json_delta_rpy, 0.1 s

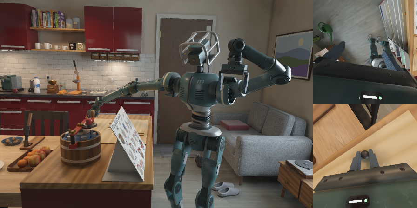R 333 -839 28, 17 -51 -84, -95 -31 -1, 23. L 323 338 424, 0 0 -100, 0 -100 0, 110. Base. Camera 1427 739 564, -77 -61 -20, -62 78 3

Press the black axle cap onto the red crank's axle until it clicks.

{"right": {"position": {"x": 8.1, "y": 11.9, "z": 14.8}, "rotation": {"roll": 0.9, "pitch": 0.7, "yaw": 2.1}, "grip": 0.09}}
